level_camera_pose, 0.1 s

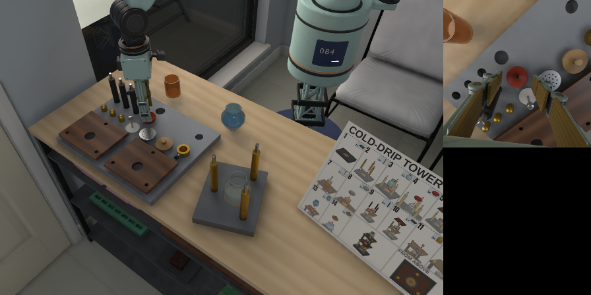R -251 872 970, 0 100 0, 10 0 -100, 68. Base. Camera 1774, 1 74 67, 100 -1 0
R437718493500600500510500400068 B500500500

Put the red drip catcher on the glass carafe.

R437718492500600500510500400068
